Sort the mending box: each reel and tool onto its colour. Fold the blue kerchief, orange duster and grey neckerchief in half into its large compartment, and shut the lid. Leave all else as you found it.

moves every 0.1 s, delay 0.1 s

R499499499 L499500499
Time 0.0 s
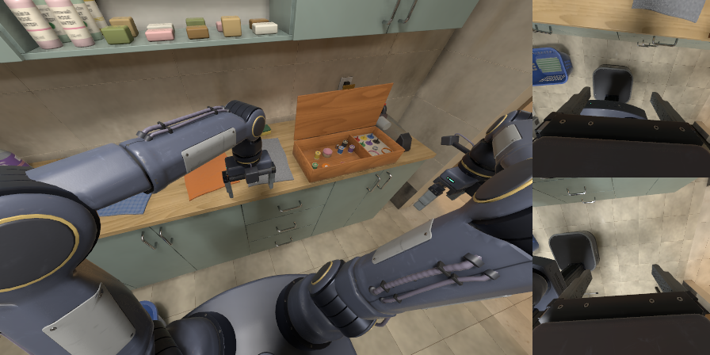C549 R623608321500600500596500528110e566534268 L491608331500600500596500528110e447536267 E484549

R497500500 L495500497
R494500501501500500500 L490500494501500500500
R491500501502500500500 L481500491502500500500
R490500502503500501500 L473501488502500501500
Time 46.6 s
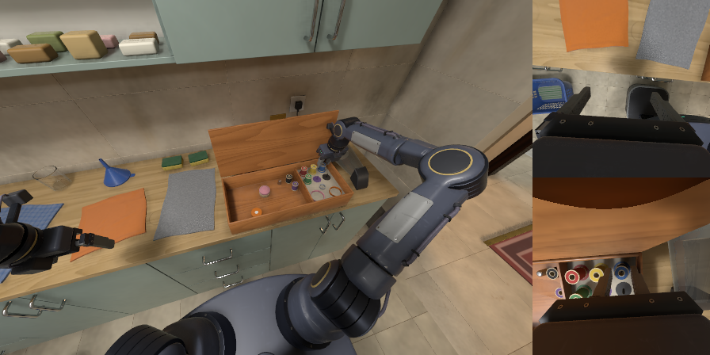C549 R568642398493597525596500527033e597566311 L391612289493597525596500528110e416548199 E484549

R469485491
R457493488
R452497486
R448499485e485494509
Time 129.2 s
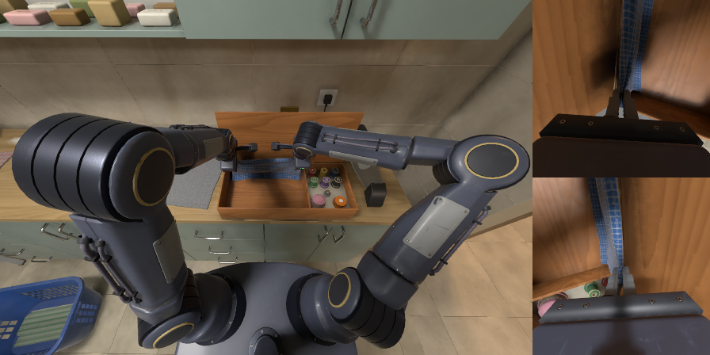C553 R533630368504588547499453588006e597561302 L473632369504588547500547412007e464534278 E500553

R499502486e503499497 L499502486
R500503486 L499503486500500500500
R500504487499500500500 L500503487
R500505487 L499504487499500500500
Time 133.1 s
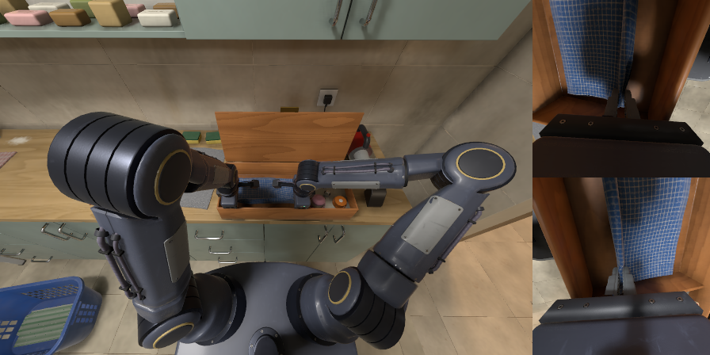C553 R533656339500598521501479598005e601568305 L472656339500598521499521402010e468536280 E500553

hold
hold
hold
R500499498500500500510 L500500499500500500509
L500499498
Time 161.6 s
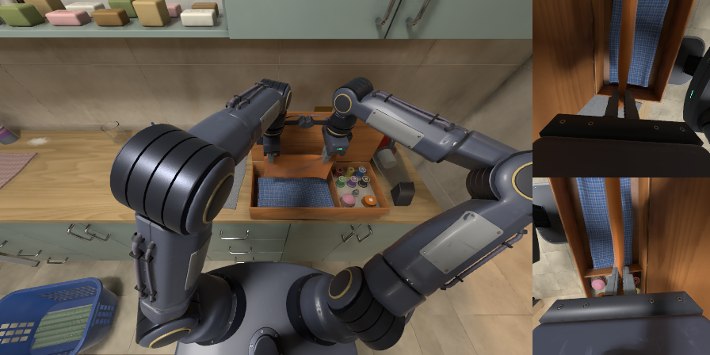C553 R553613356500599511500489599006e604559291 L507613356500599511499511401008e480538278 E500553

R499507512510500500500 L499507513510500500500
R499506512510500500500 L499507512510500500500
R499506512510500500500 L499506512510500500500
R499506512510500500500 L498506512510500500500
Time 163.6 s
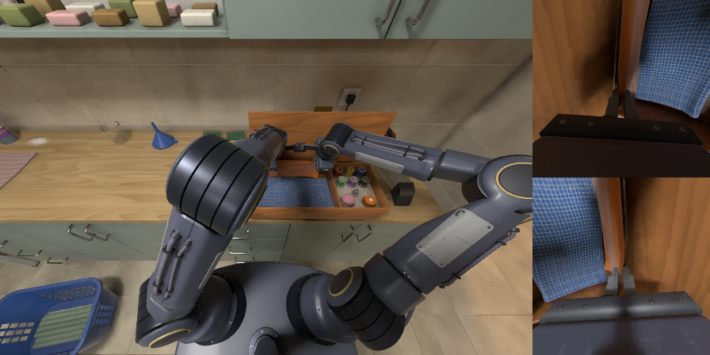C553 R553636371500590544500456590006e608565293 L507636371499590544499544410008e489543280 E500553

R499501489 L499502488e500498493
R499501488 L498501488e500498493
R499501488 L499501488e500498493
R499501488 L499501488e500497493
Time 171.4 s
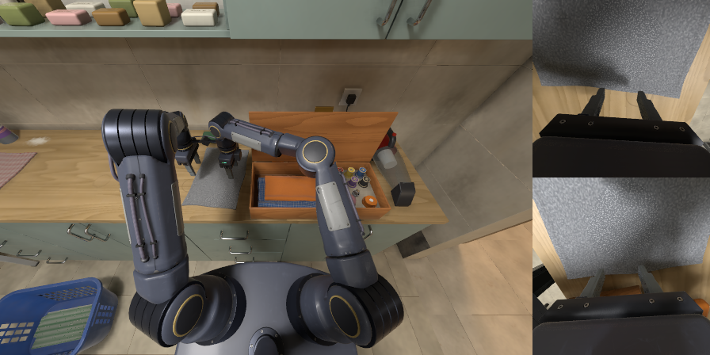C553 R468650372500600499515501599061e535587331 L427651376500600500492500400058e450553312 E500553

R501519504e498515504 L501516502
R501513500e500510503 L502512500
R501509499 L501508499
R501508499 L501507499
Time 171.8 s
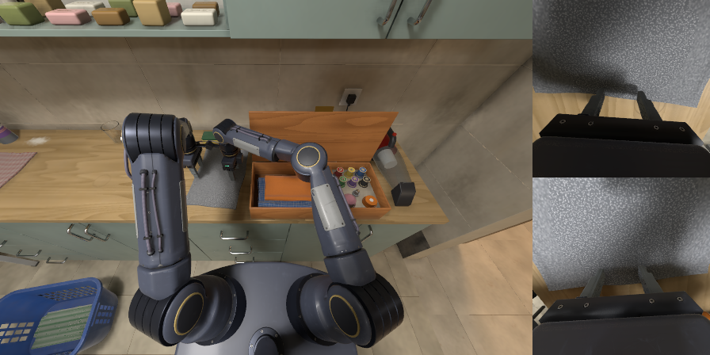C553 R468658375500600500515500599061e533593332 L427659379500600500492500400058e451558316 E500553

R501507499 L501507499
R501506499 L501506499
hold
R501501499500500500497
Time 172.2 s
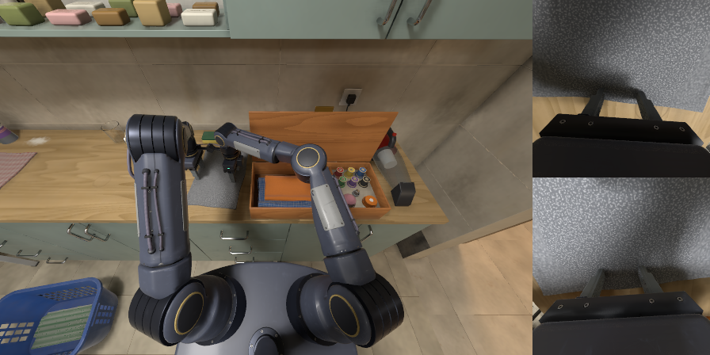C553 R468662375500600500515500599061e534594333 L427662379500600500492500400058e450559318 E500553

hold
hold
R501500499500500500496
R501500499500500500509
hold
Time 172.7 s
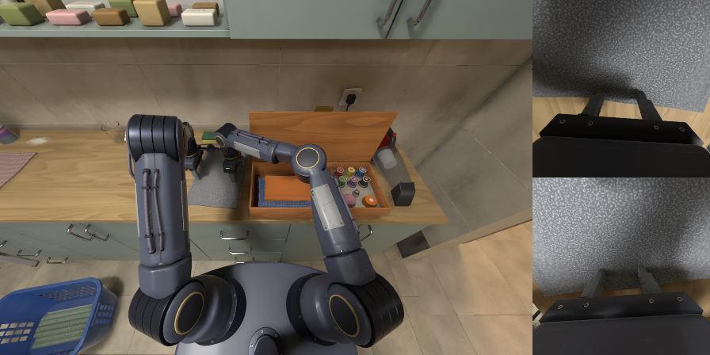C553 R468662376500600500515500599057e534595333 L427662379500600500492500400058e450559318 E500553

hold
R501501498 L501501499
R501502498500500500490 L501502499500500500490
R501502499 L501501499500500500490
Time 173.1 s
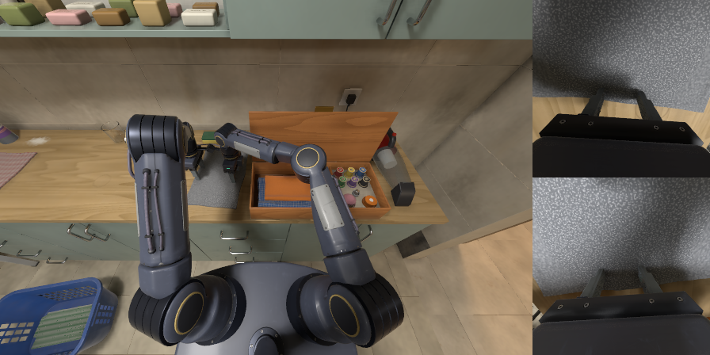C553 R468662376500600500515500599060e534595333 L427662379500600500492500400058e450559318 E500553

L501501499500500500490
hold
hold
hold
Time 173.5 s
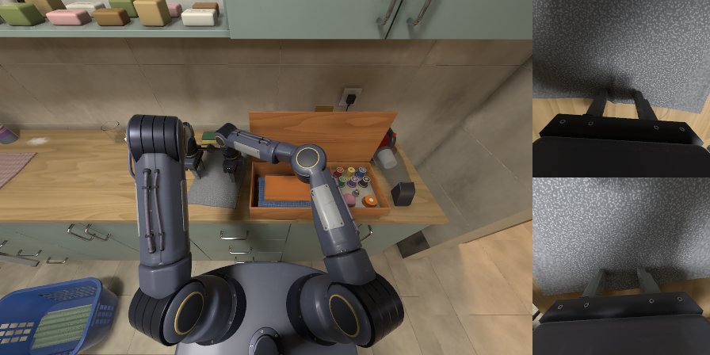C553 R468662376500600500515500599050e534595333 L427662379500600500492500400048e450559318 E500553

R501502499500500500492 L500501499500500500494
hold
hold
hold
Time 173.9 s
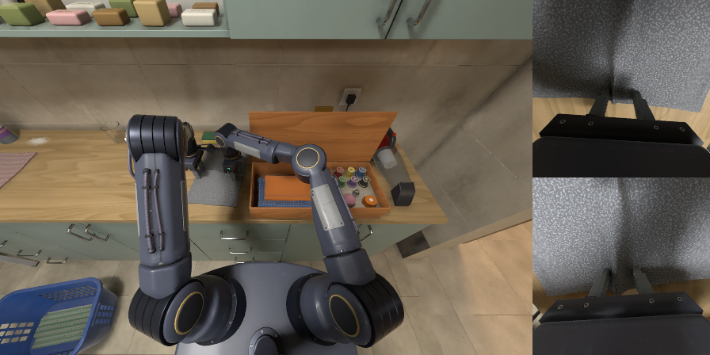C553 R468662376500600500515500599042e534595333 L427662379500600500492500400043e450560318 E500553

R501502499500500500493 L500501499500500500492
hold
hold
hold
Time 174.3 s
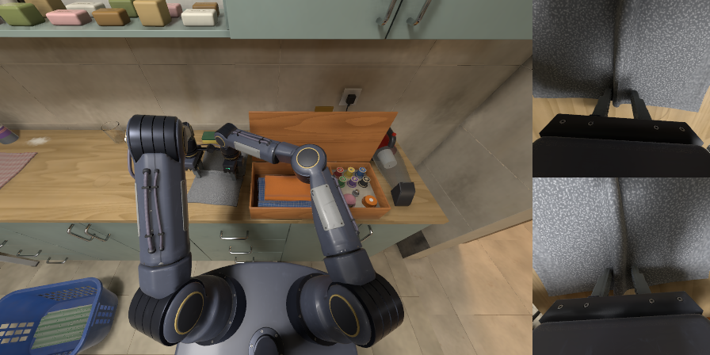C553 R468662376500600500515500599036e534595333 L427662379500600500492500400035e450560318 E500553

R501502498500500499492 L501501499500500500493
hold
R500502499500500500500
hold
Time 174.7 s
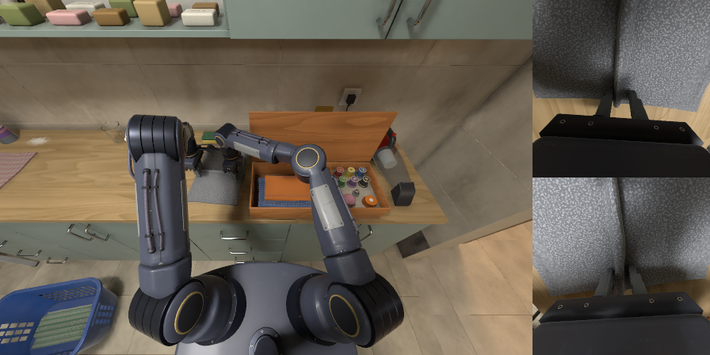C553 R468662376500600500515500599028e533595333 L427662379500600500492500400028e450560318 E500553

hold
R501502499500500500493 L500501499500500500492
hold
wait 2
R501502499500500500492 L500501499500500500493
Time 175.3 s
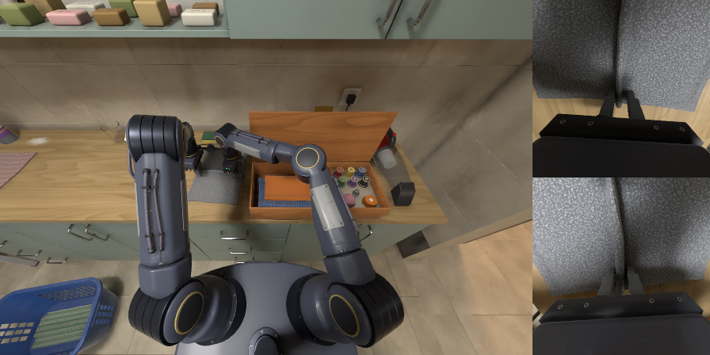C553 R468662376500600500515500599021e533595333 L427662379500600500492500400021e450560318 E500553

hold
hold
hold
R501502498500500500494 L500501499500500501494
hold
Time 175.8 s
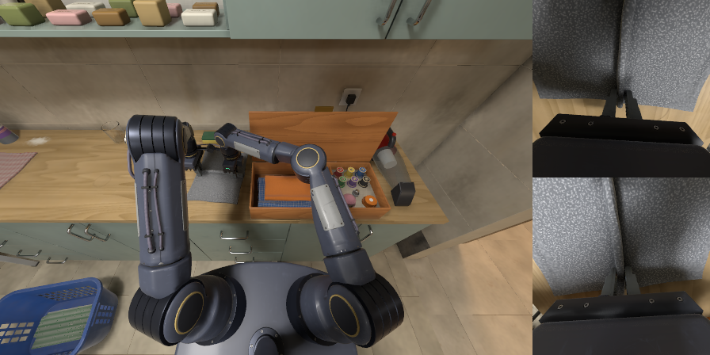C553 R468662376500600500515500599009e534595333 L427662379500600500492500400009e450560318 E500553

R501502499
hold
R501502499500500499495 L501501499500500500495
R501502499500500500495 L501501499500500500495
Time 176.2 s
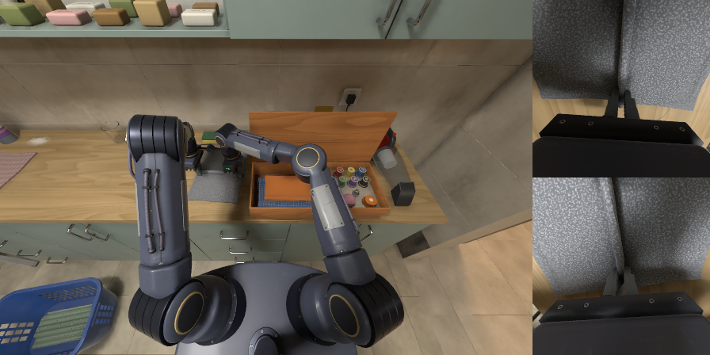C553 R468662376500600500515500599006e534595333 L427662379500600500492500400006e450560318 E500553

hold
hold
L500502499
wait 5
R501496498 L501497498
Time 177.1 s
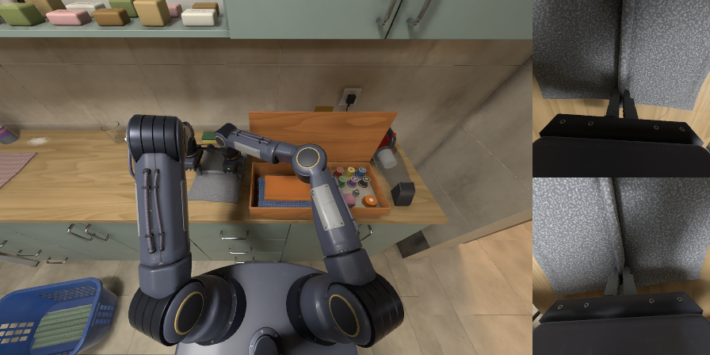C553 R468662376499600500515500599006e534594333 L427662379500600500492500400006e450560318 E500553

R501490498 L501490498
R501482497 L500482497
R501475497 L500475497
R501471497 L500471497
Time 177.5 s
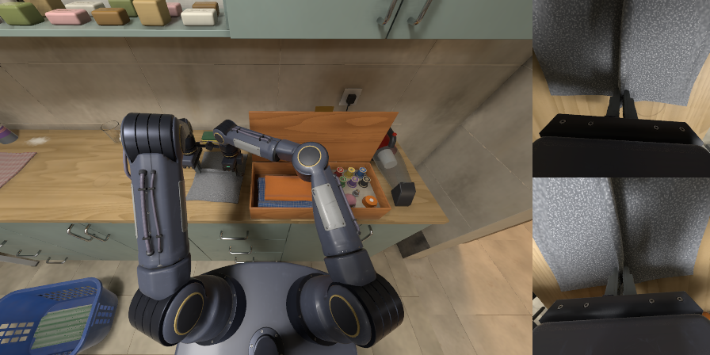C553 R468657375500600500515500599005e534592332 L427657378500600500492500400005e450557316 E500553

R501470497 L501469497
R501468496 L501468497e503490490
R501468496 L500469497e503491491
R501468497 L501468497e501492491
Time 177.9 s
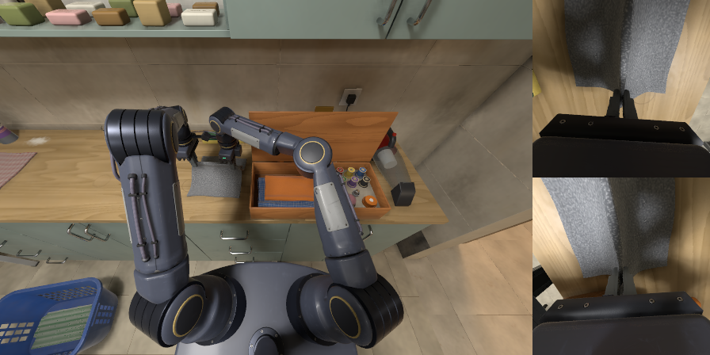C553 R468644374500600500515500599005e534586330 L427644378500600500492500400005e450552311 E500553

R501469496 L501468496
R501470495 L501469495
R502469494500500499500 L501469494
R502470492e496492495 L501471492
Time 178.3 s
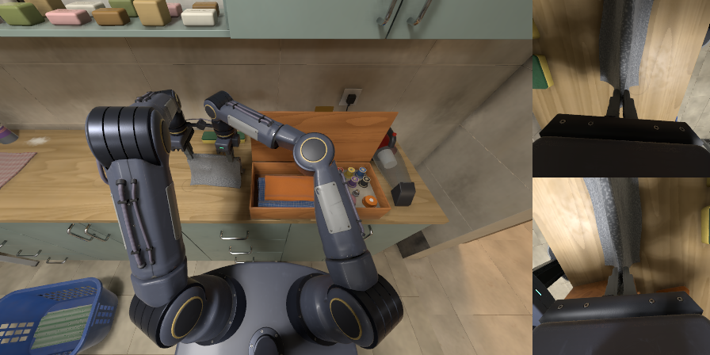C553 R468631373500600500515500599005e532580327 L427630376500600500492500400005e450547305 E500553

R502471490500499500500 L502471489
R503471487500498500500 L502470484500499500500
R503470483500497500500 L503470480500497500500
R503469479500497500500 L503469476500497500500e500486476
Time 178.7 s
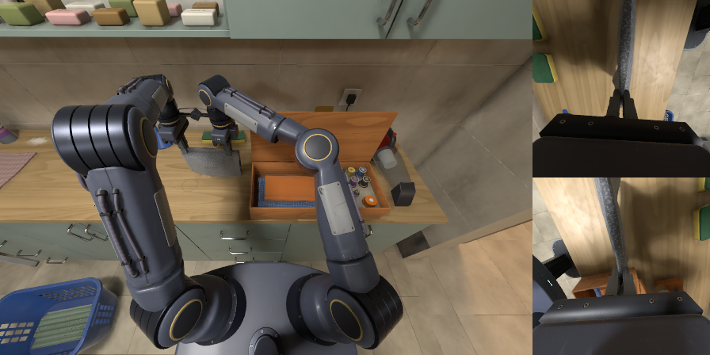C553 R469618368500600500513500599005e532575325 L428618371500600500493500400005e449542298 E500553

R504470478499497500500 L504470474499497500500
R507472478499497500500 L506472474499497500500
R509475481500498500500 L508475476500497500500
R514480483500498500500 L513479480
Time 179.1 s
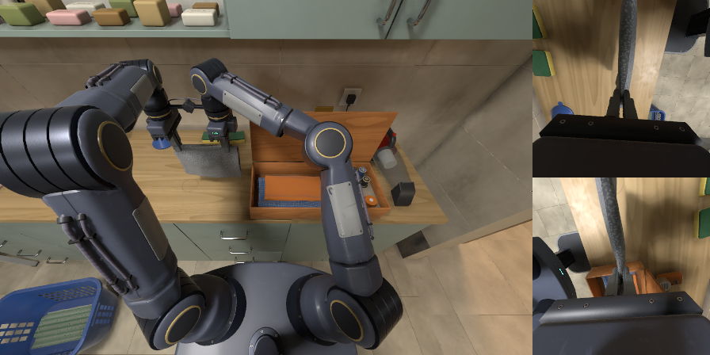C553 R471606360500600500509500600005e535568321 L429606361500600500498500400005e448536286 E500553

R520483486 L520483483499498500500
R528489490e529492499 L528489489499499500500
R534494494e534494499 L534494493
R539497496e538494497 L539497496
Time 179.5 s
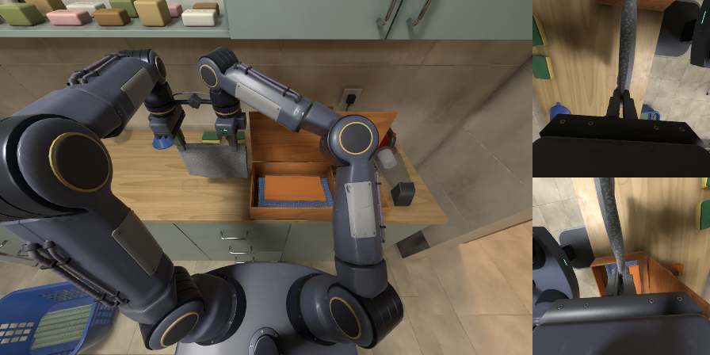C553 R480600355500600500508500600005e545562319 L438600355500600500500500400005e447533278 E500553

R541498497 L541498497
R540499498 L540499497
R540499498 L540500497e517500500
R541499497 L541499498
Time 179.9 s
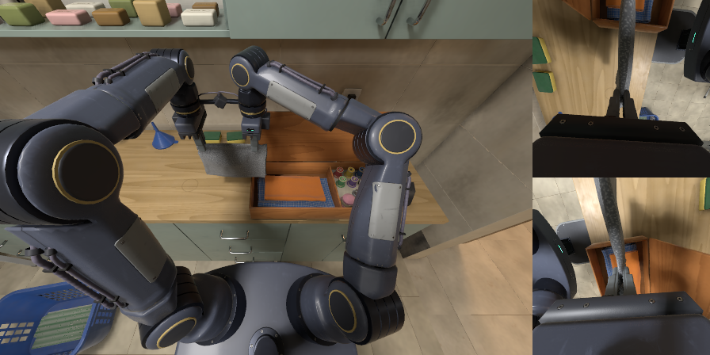C553 R496599354500600500508500600005e561559317 L455599354500600500500500400005e451533276 E500553

R541499498 L541499498
R540499498e532498488 L540499498
R540499498 L539500498
R541500498 L540500497
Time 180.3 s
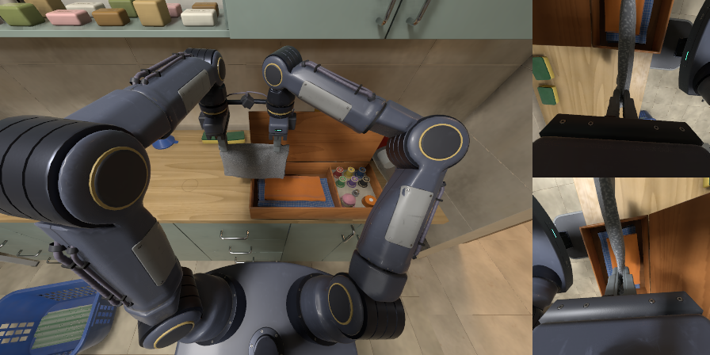C553 R514599353500600500508500600005e575557311 L472599354500600500500500400005e458533276 E500553

R540500497 L540499497
R539499497 L539499498e523505504
R539499498 L539500498
R538499498e522500482 L538500498
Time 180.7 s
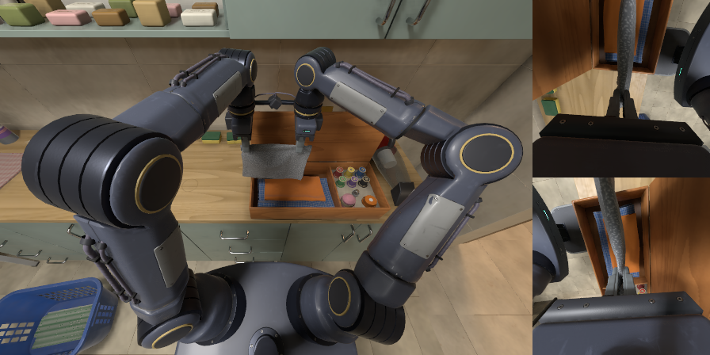C553 R531599353500600500507500600005e587555303 L490599353500600500500500400005e467534278 E500553

R534499498e519500485 L534499498
R529499498e515500486 L529499498
R524499498 L523500498
R516500498 L515500498
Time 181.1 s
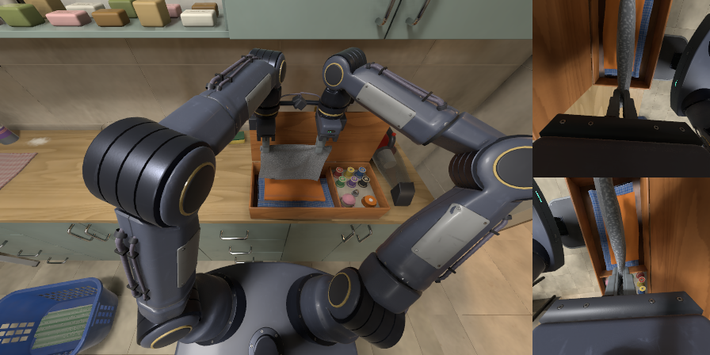C553 R545599352500600500508500600005e595555295 L504599352500600500499500400005e475537279 E500553

R510499499 L510499499
R505499499 L505499499
hold
hold
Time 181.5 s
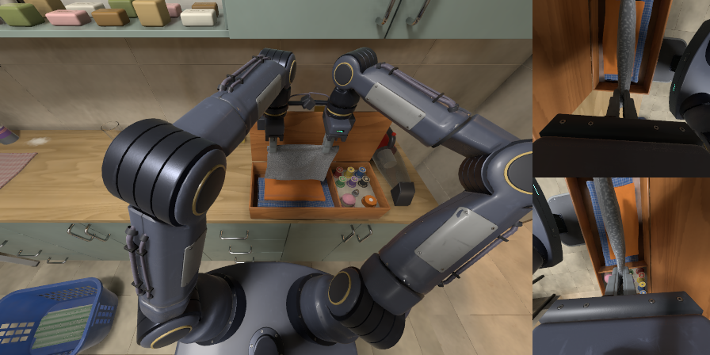C553 R549599352500600500508500600005e598554292 L508599352500600500500500400005e477538280 E500553

hold
hold
hold
hold
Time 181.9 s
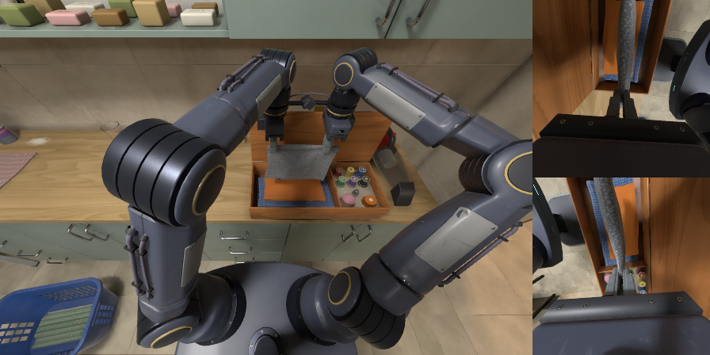C553 R549599352500600500508500600005e598554292 L508599352500600500500500400005e477538280 E500553

hold
R499500501502499500500 L499501501502500500500
R499502505504499500500 L499503504504500500500
R500504508507500500500 L499504507506500500500
R500505510508500500500 L499505510508499500500
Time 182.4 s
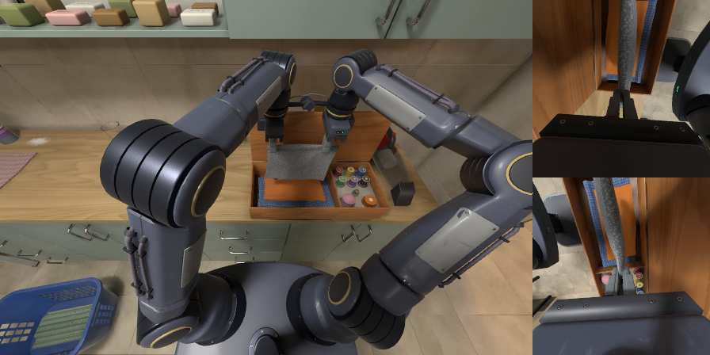C553 R549600354500600504507496600005e598554292 L508600354500600504499504400005e477538280 E500553

R500506510509500499500 L499506511509499500500
R500506512510500499500 L499507512510500500500
R500506512510500500500 L500507513510500499500
R500506512510500500500 L500507512510500499500
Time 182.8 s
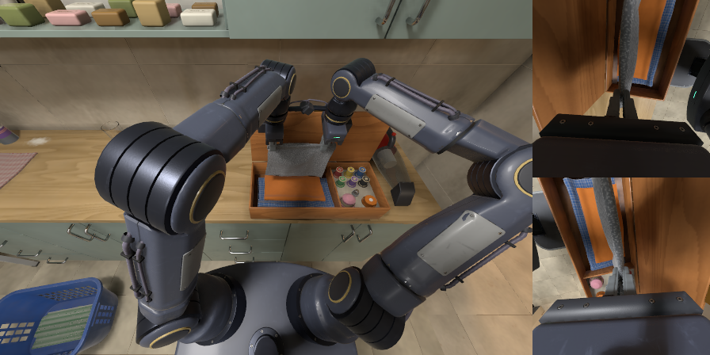C553 R550603359501599517507483598005e599554290 L508603359500599517500517401005e478537278 E500553

R500506512510500499500 L500507512510500500500
R499506512509500499500 L499506512510500500500
R500506512510500500500e505503499 L499506512510500500500
R500506512510500500500e505503498 L499506512510500499500e506500494
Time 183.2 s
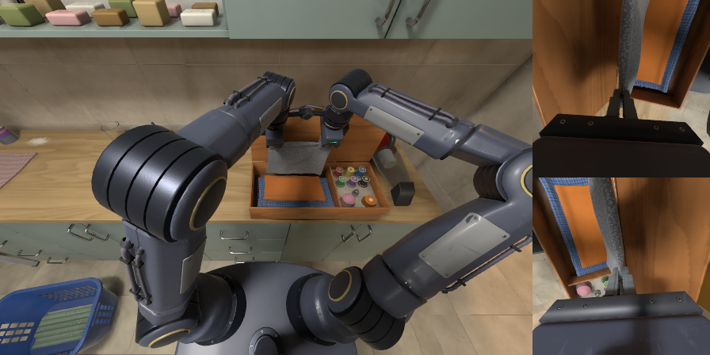C553 R550606365502595531506469595005e600553288 L509607365501595530500530405005e478537276 E500553

R500505511509500500500 L500506511510500499500
R500505511509500500500 L500507511510500500500
R500507509507500499500 L499508509507500500500
R499509507504500499500 L499510507504500499500
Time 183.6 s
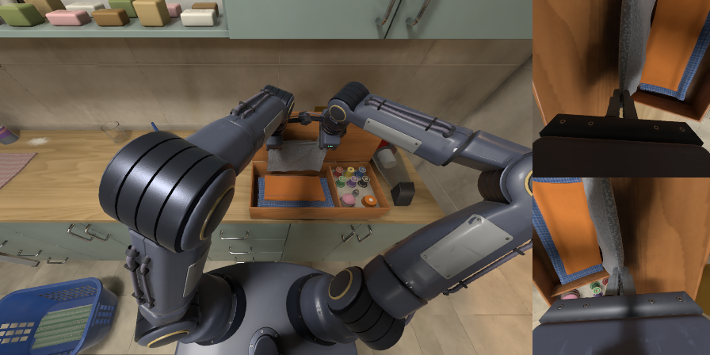C553 R550609370501590543506457590005e601554287 L509610370501590543500543410005e481537274 E500553

R498510506502500499500 L499511506
R499511504 L499513505501500499500
R500512503 L499513503
R499511502500500499500 L499513502
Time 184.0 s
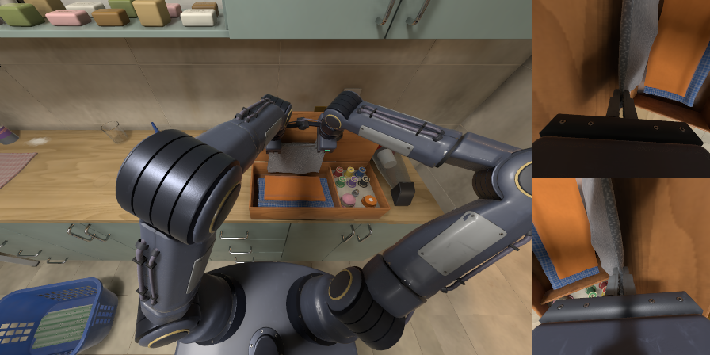C553 R550614373503589545506455589005e601555289 L509615373503589545501545411005e482538276 E500553

R499509501 L499510500
R499508499 L498508498
R499508496 L499507497
R499507495 L499507496
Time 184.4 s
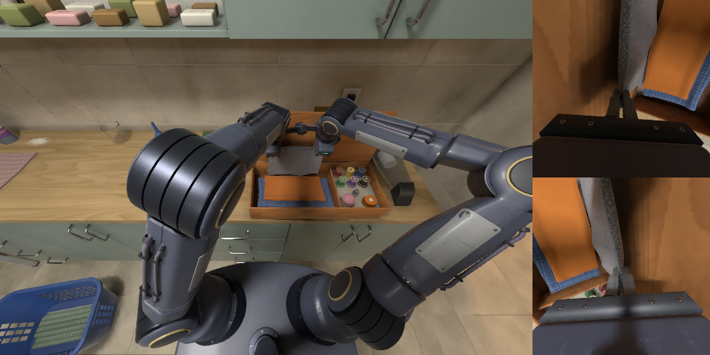C553 R550619373503589545505455589005e602556291 L509620373503589545501545411005e483539277 E500553

R500505494 L499506494
R500504492 L499504491
R500502489 L499502489
R499501487e503498493 L499501488
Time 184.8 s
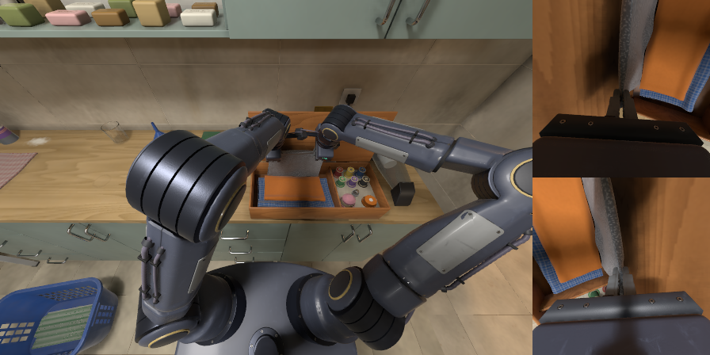C553 R550621371503589545505455589005e602556289 L509623371503589545501545411005e483539277 E500553

R499501487 L499502487
R499502487 L498502487
R499502487 L498502487
R499502487 L499503487
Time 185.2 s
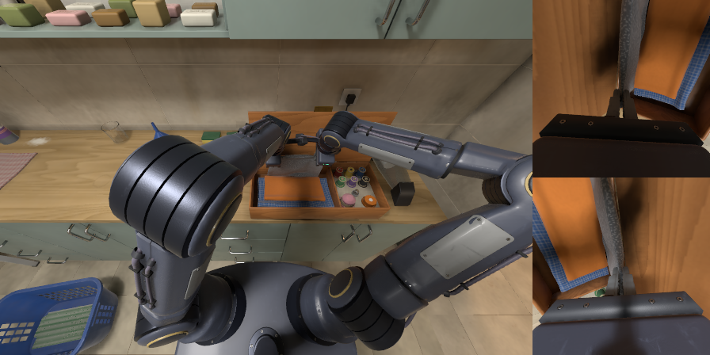C553 R550623366503589545505455589005e603554286 L509624366503589545501545411005e483538273 E500553

R499504488 L499504488
R499505487 L499505488
R500506487 L499506487
R500506488 L499506488
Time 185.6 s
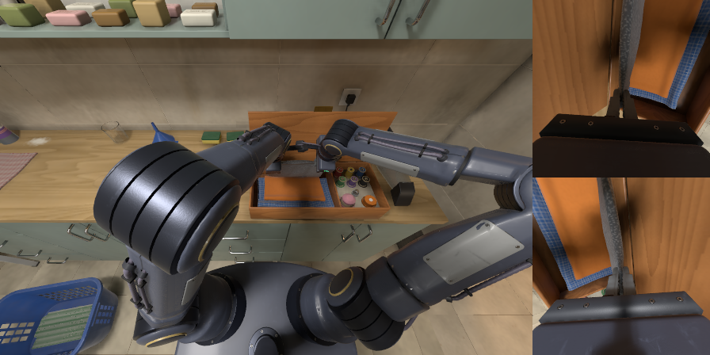C553 R550625360503589545505455589005e603552282 L509626361503589545501545411005e482537270 E500553

R499507488 L499507488e503500493
R499507489 L499507488e504500493
R499508489 L499508489499500500500e503500495
R499508489499500500500 L499508489
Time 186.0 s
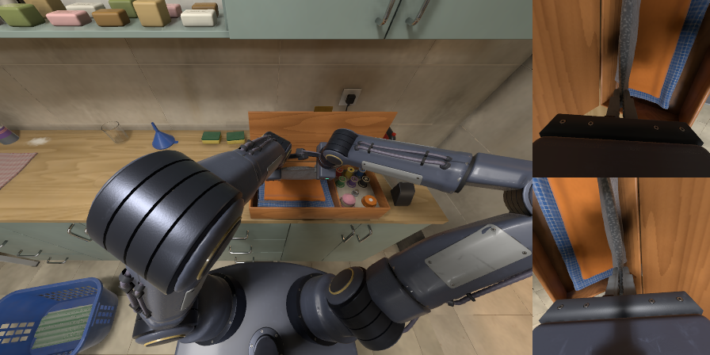C553 R550628356503589545505455589005e602551279 L509629356503589545501545411005e483537267 E500553

R500509489498500501500 L499508489499500500500
R500509489 L499508489498500500500
R499509489499500500500e503503500 L499509489498500501500
R499509490498500500500e503503501 L498509490
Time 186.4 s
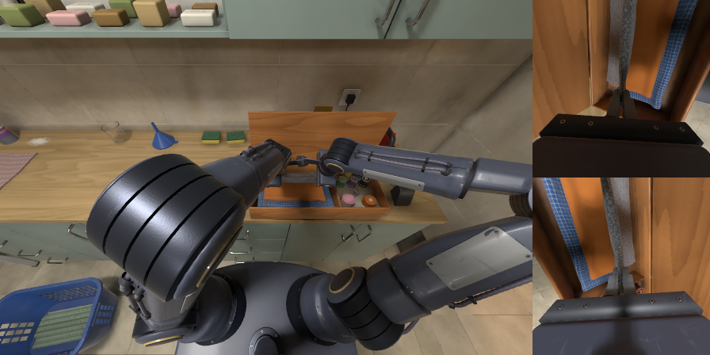C553 R550632352502590543506457590005e603550277 L509633352503590543501543410005e484537266 E500553

R499510490498500501500e502502500 L499509490499500501500
R499509490498500501500e502501500 L499509490498500500500
R499510489497500500500 L499509490497500500500
R499510490497500500500 L499510490496500501500
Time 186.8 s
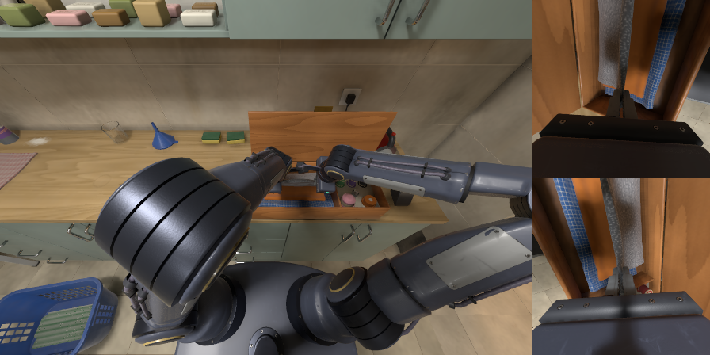C553 R550637348501592540506460591005e604551278 L509638348502591540500540409005e485537265 E500553

R499511490496500501500 L499510490496500501500
R500511490496500501500 L499510490496500500500
R499511490496500500500 L498510490496500500500
R499510491496500500500 L498510491497500501500
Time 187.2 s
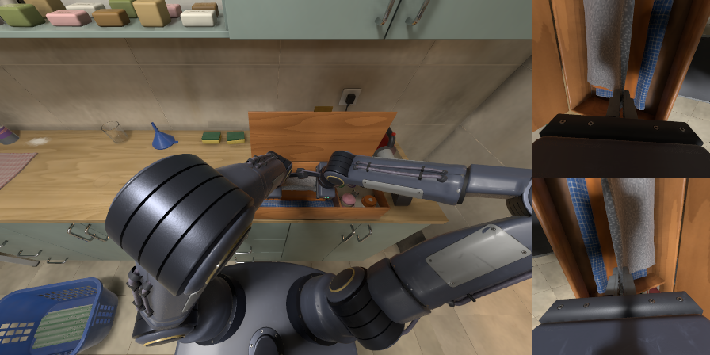C553 R550642344500594535507465593005e605553279 L509642344501594535500535406005e486538267 E500553

R499510492496500500500 L499510491496500501500
R500510492496500501500 L499509492496500500500
R499510492496500500500 L499509493496500500500
R499509492495500500500 L499509492495500500500
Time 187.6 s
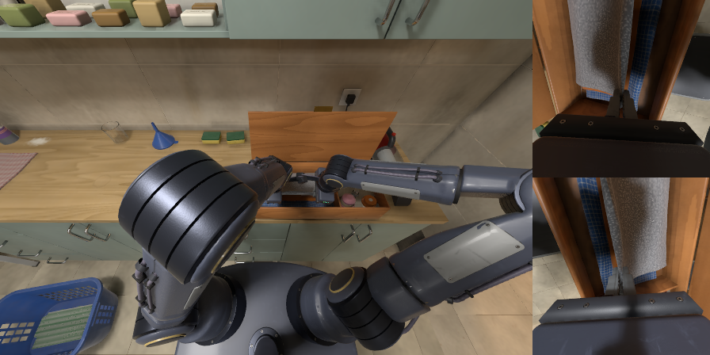C553 R550647341500595530507470595005e606555281 L509647341500595530500530405005e486538269 E500553

R500508493495500500500 L499508493495500500500
R500508493495500500500 L499507494495500500500
R499507494496500500500 L499507494496500500500
R499505495497500500500e503507506 L499506494497500500500
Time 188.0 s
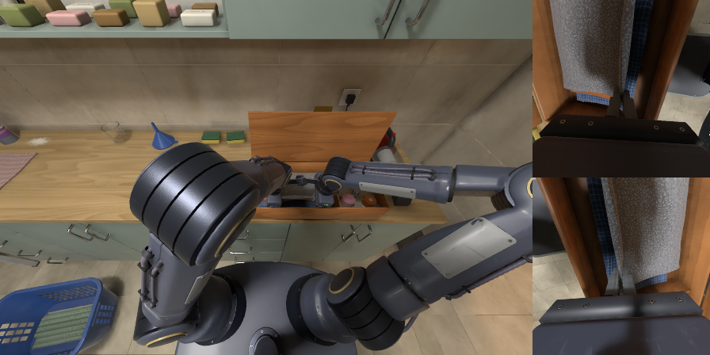C553 R550651338500597523507477597005e607557284 L509650338500597523500523403005e486539272 E500553

hold
hold
R499499499
hold
R499500499500500499510 L499500499499500500510
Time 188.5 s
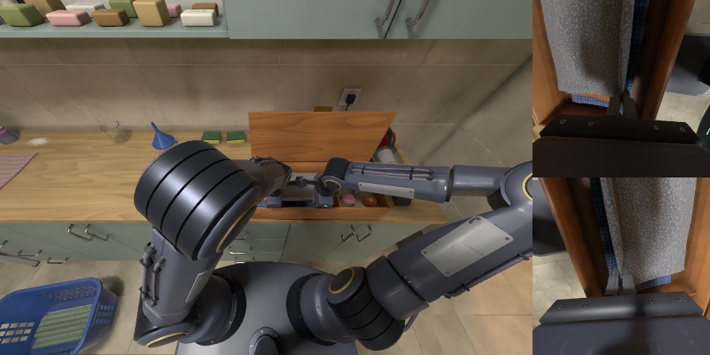C553 R550652337499598521507479598005e608558285 L509651337500598521500521402005e487539273 E500553

R499499499500500499505 L499500499499500500505
R499499498
L499499498
R500499499500500500509 L499499498500500500504
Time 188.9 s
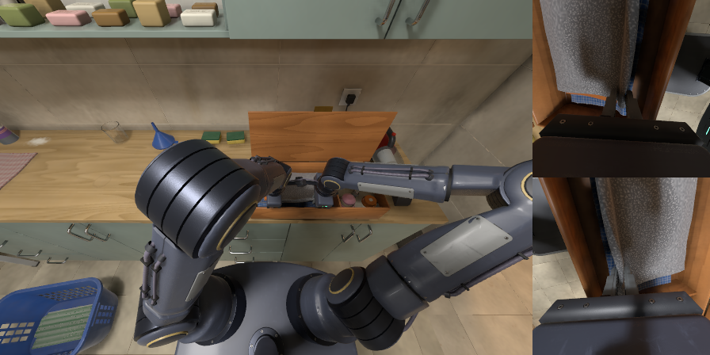C553 R550652337500598521507479598010e607558285 L509652337500598520500520402010e487540274 E500553

R499499499
L499499498
R499499498
L499499499
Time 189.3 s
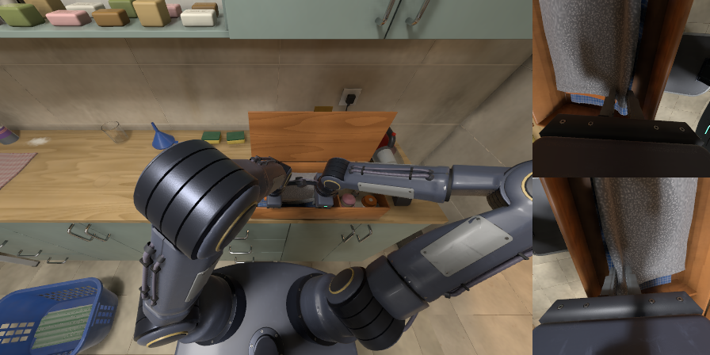C553 R550652337500598521507479598019e607558285 L509652337499598520500520402019e486539273 E500553

hold
R499499499500500500509 L499499499501500499510
hold
R499499499500500500504 L499499498500500500503
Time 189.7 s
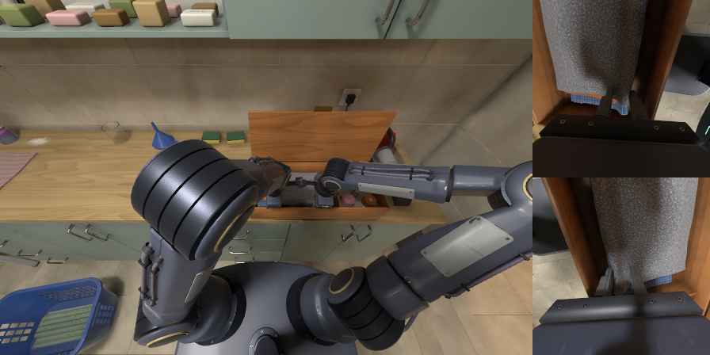C553 R550652337500598521507479598028e607558285 L509651337500598521500521402029e486539273 E500553

R499497498 L500498498
R499495498499500500500 L500496498499500500500
R499492497497500500500 L499491497498500500500
R499489497496500500500 L498488497496500500500
